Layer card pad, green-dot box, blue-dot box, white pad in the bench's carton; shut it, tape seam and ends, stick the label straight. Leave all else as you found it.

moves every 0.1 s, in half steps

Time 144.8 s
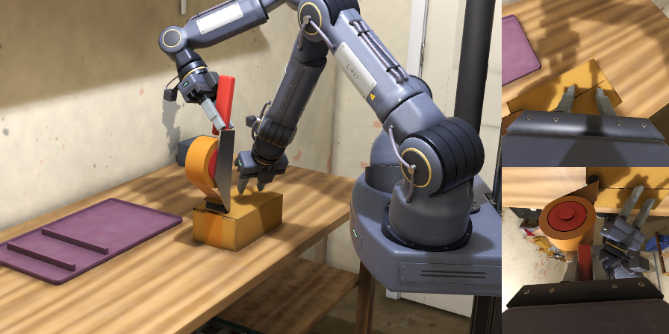C518 R489603637551570450552521583022e531530670 L503648664475580554590499543040e540535595

L515498475494464497500
L515498475494462497500
L514498474494464497500
R504502502499500501500 L514500474497464497500
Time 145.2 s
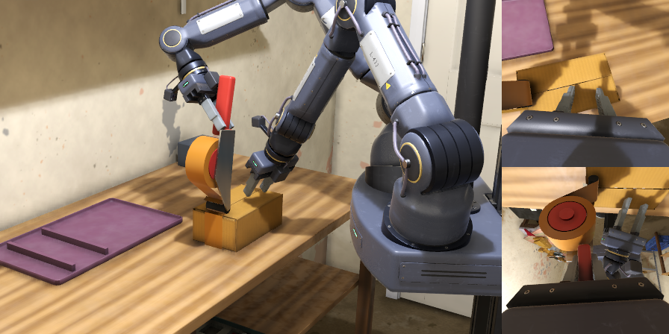C518 R489603637551570450552521583022e531530670 L506647659463583542575499566040e557533604

R518504522494500505500 L514504474497466497500
R531506545487500509500 L513510479496470498500
R538506558485500511500 L508516488496478498500
R540506561487500509500 L503520494497486500500
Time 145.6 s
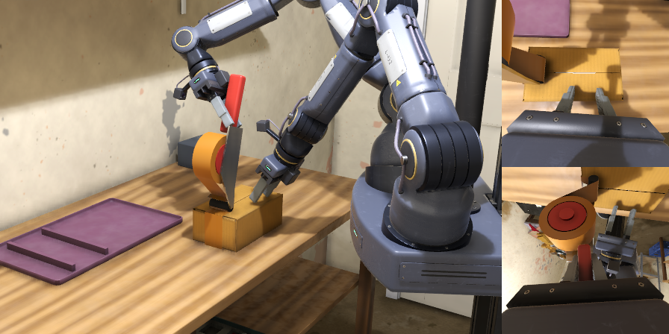C518 R495604646547568444550532580022e537527676 L508650655457584532559500581040e568535609

R540508558487500509500 L500514497
R539508557484500509500 L503506497500498500500
R542512562484500509500
R546516570485498511500
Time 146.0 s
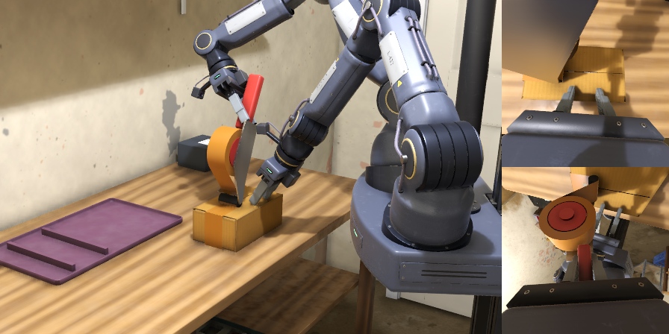C518 R503606659541563434547547575022e544526684 L508651655455584530556500583040e569536611

R548518572485500511500
R547518571487500509500
R548520572487500509500
R547520571487500509500
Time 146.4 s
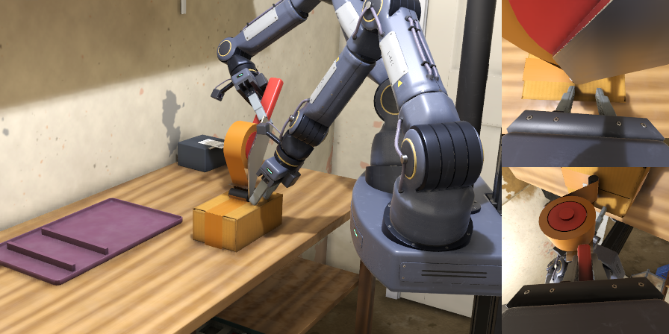C518 R512608673536557426543560567022e549528693 L508651655455584530556500583040e569536611

R547518571487498509500
R547518571488498508500
R540514561490500507500
R532508546496500504500
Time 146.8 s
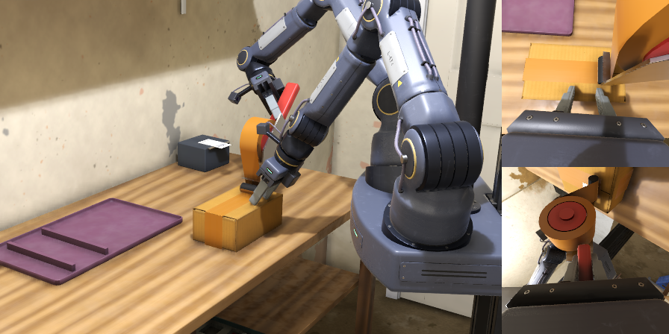C518 R522612690531549418537573558022e552534700 L508651655455584530556500583040e569536611

R527506538500500503500
R524504532499500501500
R522504532499500501500
R522502532499500501500
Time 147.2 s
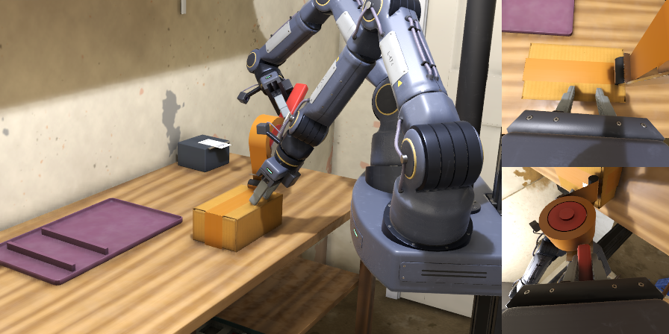C518 R527613697530547417535575555022e553536704 L508651655455584530556500583040e569536611

R519500526
R516502518
R510504510
R507512504
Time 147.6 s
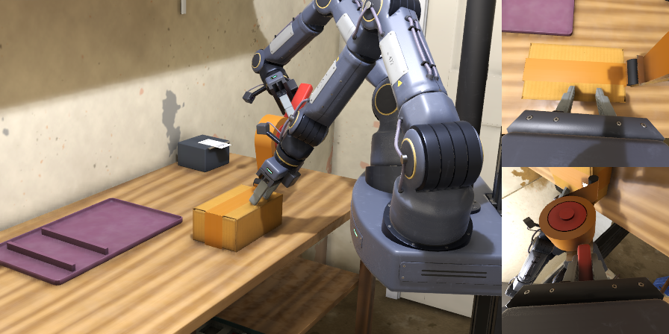C518 R530615703530548417535575556022e554538706 L508651655455584530556500583040e569536611

R500510494
R495502486
R495498488
hold
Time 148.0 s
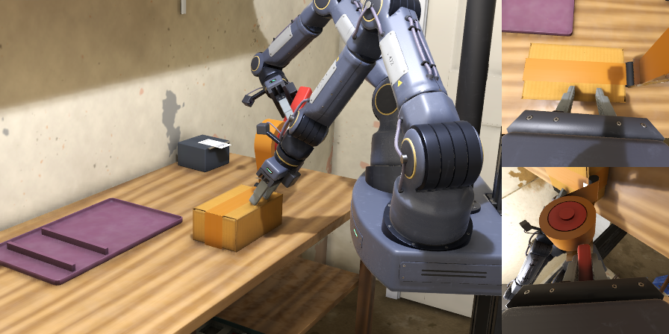C518 R530617702531549418536574557022e553538705 L508651655455584530556500583040e569536611

hold
R499510493
R499524493
R499528493
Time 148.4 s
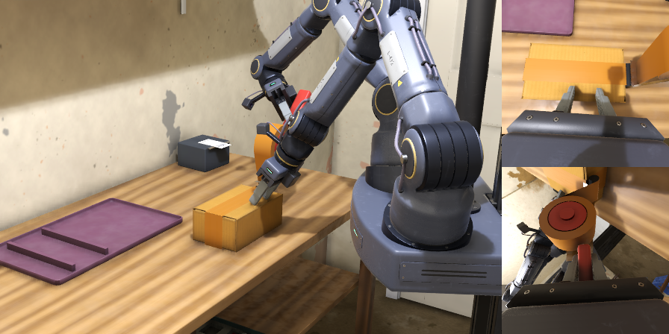C518 R530620702531549418536574557022e552540706 L508651655455584530556500583040e569536611

R497528494
R497528494
R497526491496500504500
R492508483503500500500
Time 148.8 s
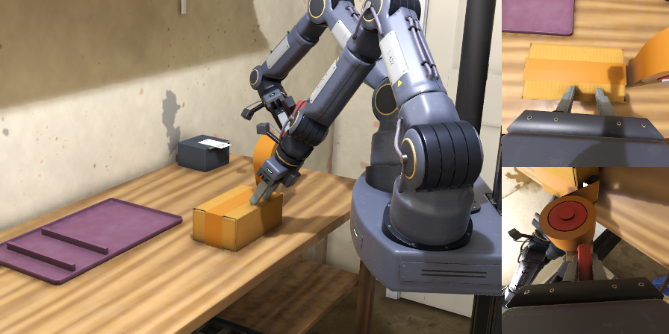C518 R530627702531549419536573558022e550544708 L508651655455584530556500583040e569536611

R488488473509500495500
R484478468513500493500
R484478471513500493500
R489486480
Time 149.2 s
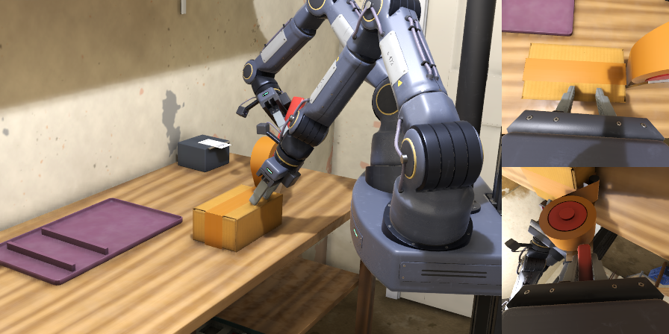C518 R527625698535556425540563566022e549538702 L508651655455584530556500583040e569536611

R497492491497502503500 L504500496
R511488512500506503500 L516464491
R524482529507510502500 L525424482
R527478524516516499500 L521402475499502499500
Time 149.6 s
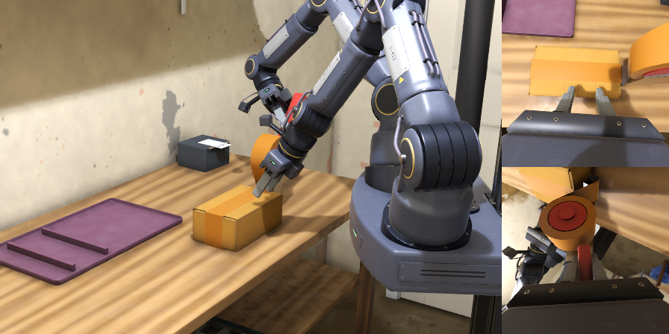C518 R529623700533559427544559568022e552535702 L510643653456585530556500583040e571530605

R518480508521520499500 L512408472499504499500
R507486499514512501500e504472472 L504444480
R503492500504504502500e477490472
R500498500e467500476
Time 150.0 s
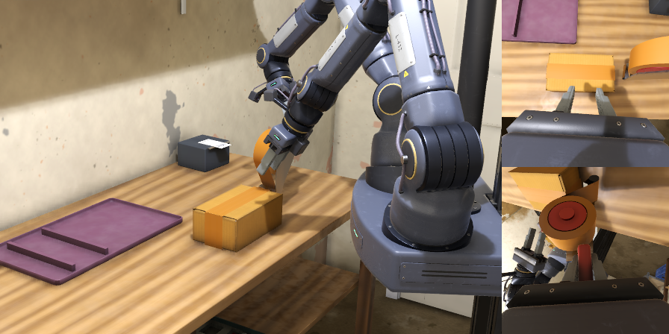C518 R531620701526567431551552569022e553529696 L512630649457585530557500582040e571520594

Re465502478
Re464504476
Re464506476
Re463508475
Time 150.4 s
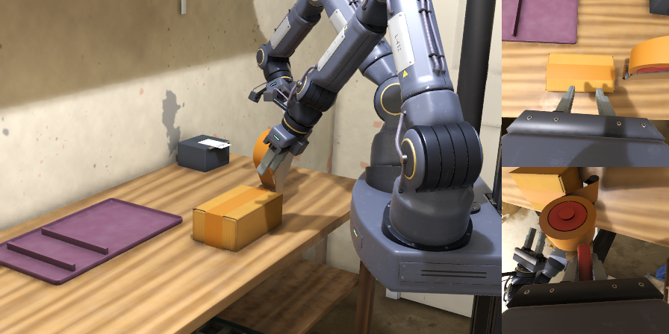C518 R531620701526567430550552569022e545529691 L512631650457585530557500582040e571520594

Re463510475
Re460514475
R503494497503504500500 L492494486499502499540
R506486497516514499500 L471482454497510497540
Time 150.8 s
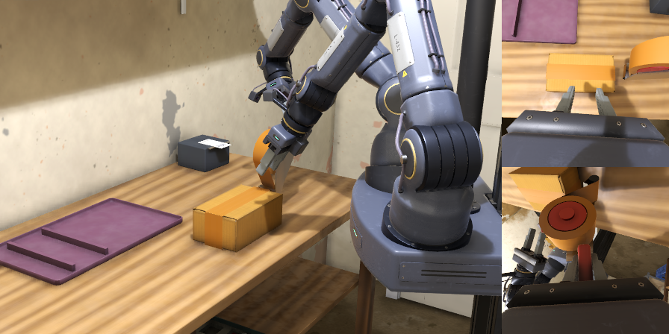C518 R531620701526568431551551569022e539531685 L511630649457585530558500582040e569520593

R511482498524522499500 L452476428496516496540
R512482495525524501500 L442482417496518496540e400482399
R511486498525524501500 L438490419495518494540e400494393
R513488499525524501500 L438490421495518494540e410504392
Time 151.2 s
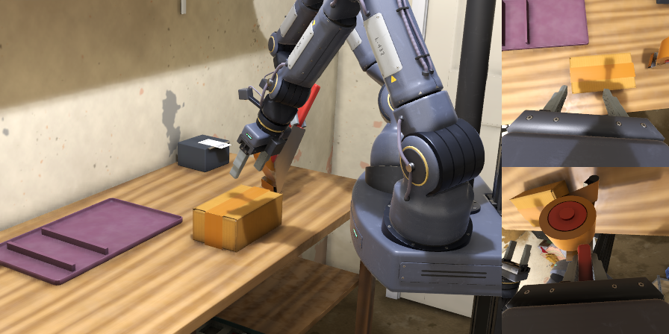C518 R533618701515581443564536568022e548521679 L498627632464588532568501574075e550516572

R513492499525524501500 L441490421495516494535e425512393
R513496499525524501500e546466471 L441490419493516496500e433518393
R513500499525524501500 L439492417493518496500e443524398
R514504501528524501500 L436492417496518496500e454528404
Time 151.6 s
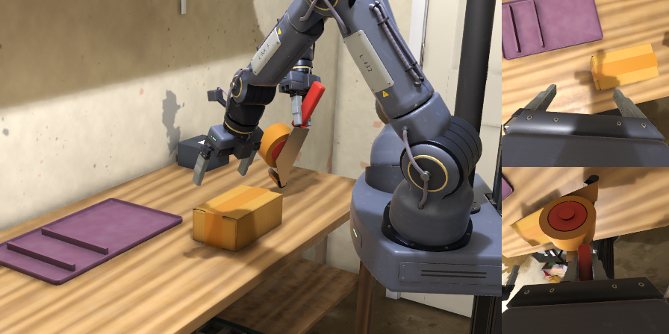C518 R536618701506591458577522560022e559513673 L485625615472591531577502564110e535519549

R514508501528524501500 L438492419495518494500
R514512501525524501500 L441490419495518494500
R514514501525524501500 L441492419495516494500
R513516499527522500500 L439494420496516496500
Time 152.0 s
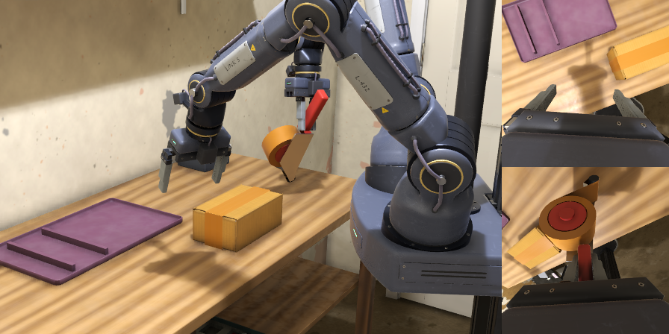C518 R538621702501598478587510548022e570509669 L471623598480593531585500553110e528526532

R514518501528524501500e522490477 L449494430496516496500
R514520501527524502500e498492466 L474496464
R514522501527522500500e480496461
R517526503527524500500e462500456
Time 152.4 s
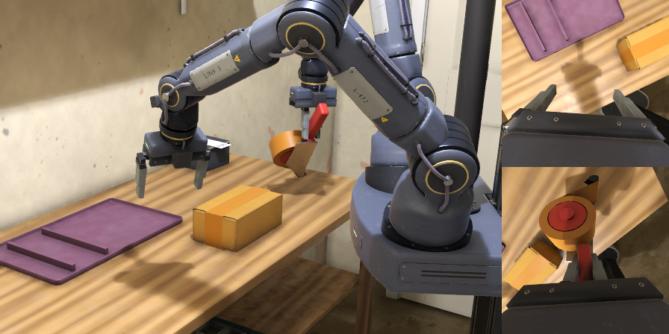C518 R541627702500600499595501532022e570507662 L463622588485594531588499547110e526530526

R515528502528524501500e451506456
R515532502530524500500e441512457 L501498499
R515532502527524500500e432520459
R517536501528524501500e422528460
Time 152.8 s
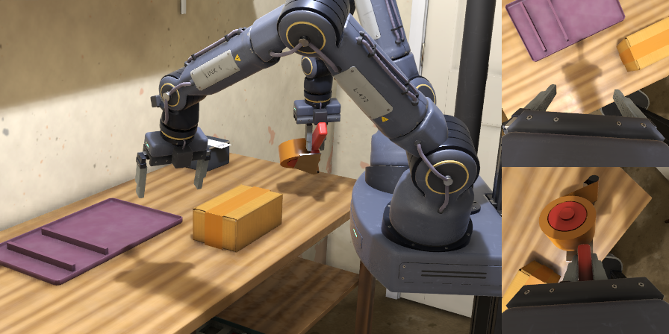C518 R545634703502598520599495513022e557510653 L463622588484594530588500547110e526530526

R516538499528524501500e419538466
R517542501527524500500e412548470
R517544501527524500500
R520548501530524500500e405574474
